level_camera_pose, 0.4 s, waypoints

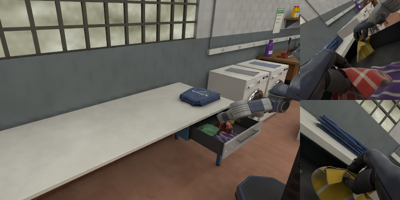R 744 839 1655, -39 77 50, -48 -64 60, 2, tips 16 38 124, 21 56 126, 4 55 125, -13 51 122, -28 51 109. L 588 803 1411, 17 90 41, -33 44 -83, 0, tips 16 -43 122, 21 -59 126, 4 -58 124, -12 -54 122, -28 -55 109. Base. Camera 1611, 0 40 92, 100 0 0
R686710664461577550452436560002t500500500i500500500m500500500r500500500l500500500 L647701603517590541467544417000t500500500i500500500m500500500r500500500l500500500 B500500500

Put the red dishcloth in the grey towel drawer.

R681716670457577548448436557000t501518493i499488495m500496498r501499499 Lt501489495i499512496m500503499r499500499
